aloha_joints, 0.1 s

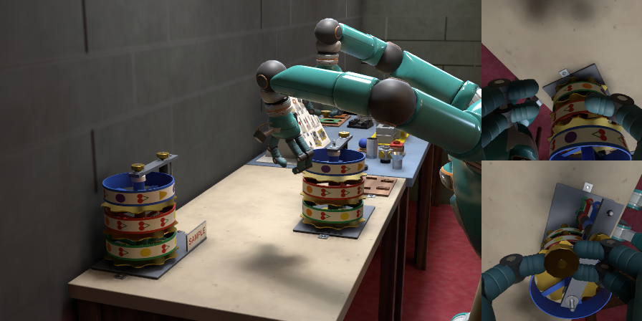R joints 142 38 -74 73 113 -105 -129, 503 12 276, 1 -1 -100, -94 -33 0, 20, tips 0 -21 129, 12 18 130, -12 15 130. L joints 142 87 -105 85 -53 96 -7, 506 329 204, -14 -22 -97, 84 -55 0, 41, tips 0 29 130, 12 -28 131, -12 -28 131. Torso joints 366. Base. Camera 82 1750 597, 35 -90 -24, -93 -36 -1
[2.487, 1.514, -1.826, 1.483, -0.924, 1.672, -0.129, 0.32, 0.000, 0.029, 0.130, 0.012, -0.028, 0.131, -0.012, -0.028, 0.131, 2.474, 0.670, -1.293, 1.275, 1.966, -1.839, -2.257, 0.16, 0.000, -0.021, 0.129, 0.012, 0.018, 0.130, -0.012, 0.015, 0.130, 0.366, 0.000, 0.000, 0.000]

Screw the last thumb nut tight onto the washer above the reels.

[2.487, 1.514, -1.825, 1.483, -0.923, 1.671, -0.129, 0.32, 0.000, 0.030, 0.130, 0.012, -0.029, 0.131, -0.012, -0.029, 0.131, 2.493, 0.539, -1.259, 1.207, 1.953, -1.834, -2.291, 0.04, 0.000, -0.014, 0.125, 0.012, 0.012, 0.127, -0.012, 0.011, 0.128, 0.366, 0.000, 0.000, 0.000]
